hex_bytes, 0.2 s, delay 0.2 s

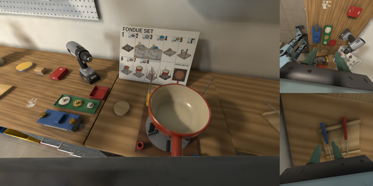R 778 407 188, 0 100 -1, -99 0 -15, 34. L -506 162 252, 42 88 20, 23 -32 92, 58. Base. Camera 495, 0 77 63, 100 0 0

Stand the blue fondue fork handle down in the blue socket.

7F07FE8817FB81C800B07800800800800800800789800800800
